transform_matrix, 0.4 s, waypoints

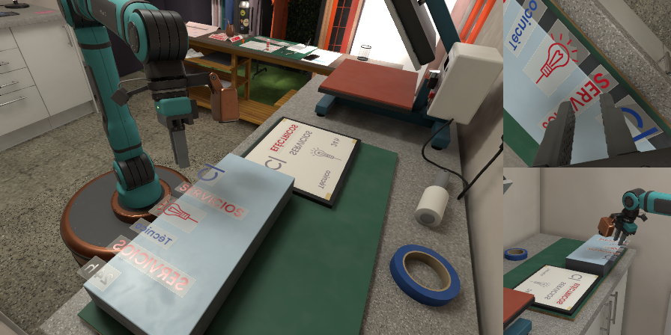R 460 -388 140, 20 -32 -92, -55 74 -38, 26. Camera 652 -794 474, -9 77 -63, 99 16 5
matrix: -0.807 -0.554 0.203 0.460 -0.589 0.741 -0.321 -0.388 0.027 -0.379 -0.925 0.140; gripper: 0.026

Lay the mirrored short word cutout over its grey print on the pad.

matrix: -0.481 -0.697 0.531 0.371 -0.875 0.339 -0.346 -0.501 0.062 -0.631 -0.773 0.130
